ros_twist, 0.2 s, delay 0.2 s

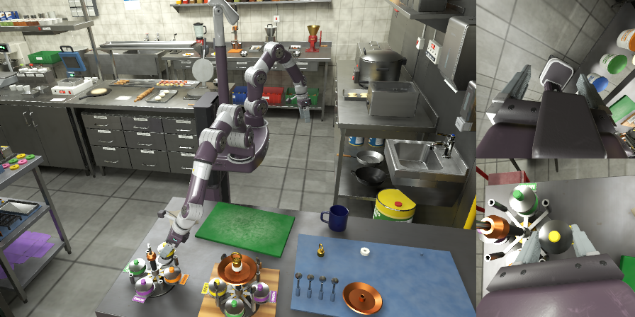R -147 -642 97, -56 -9 -82, -15 99 0, 61. L 317 387 234, 19 -11 -98, 32 -93 16, 94. Base. Camera 404 -1511 1041, -23 84 -50, 97 24 -5

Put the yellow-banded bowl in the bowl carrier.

right_twist: {linear: {x: -0.012, y: -0.011, z: -0.011}, angular: {x: 0.00, y: 0.00, z: 0.00}}
right_gripper: {position: 0.051}
left_twist: {linear: {x: 0.000, y: 0.000, z: 0.000}, angular: {x: 0.00, y: 0.00, z: 0.00}}
left_gripper: {position: 0.094}
cmd_vel: {linear: {x: 0.000, y: 0.000}, angular: {z: 0.00}}
